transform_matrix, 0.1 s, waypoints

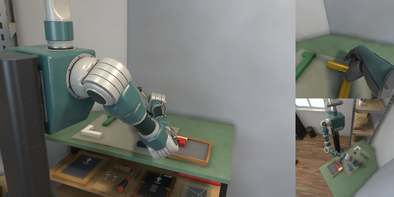R 610 101 896, -13 56 -82, 97 23 0, 22, tips 15 21 124, 15 72 125, 6 44 74, -10 40 66, -22 39 59. Base. Camera -389 -577 1428, 80 50 -33, 54 -84 3
matrix: -0.191 0.973 -0.132 0.610 0.798 0.232 0.556 0.101 0.571 0.000 -0.821 0.896; gripper: 0.022; thumb: 0.015 0.021 0.124; index: 0.015 0.072 0.125; middle: 0.006 0.044 0.074; ring: -0.010 0.040 0.066; little: -0.022 0.039 0.059
base: 0.000 0.000 0.000

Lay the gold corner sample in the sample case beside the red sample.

matrix: -0.183 0.974 -0.132 0.610 0.799 0.225 0.558 0.101 0.573 -0.003 -0.819 0.893; gripper: 0.021; middle: 0.006 0.043 0.074; ring: -0.010 0.041 0.066; little: -0.021 0.039 0.060
